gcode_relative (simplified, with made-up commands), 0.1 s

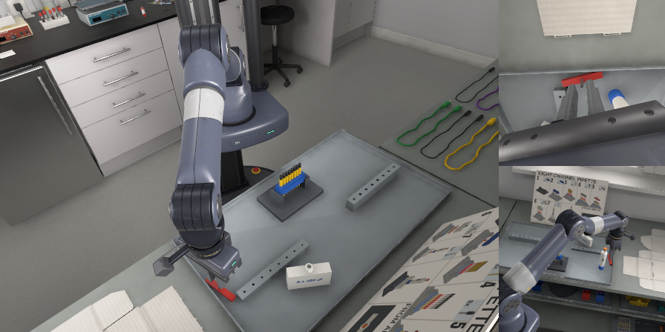R 634 -260 54, -1 0 -100, -87 -50 0, 17. Base. Camera 990 -292 669, -69 25 -68, 41 91 -8

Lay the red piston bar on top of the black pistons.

G91 G1 X0.1 Y0.3 Z-5.2
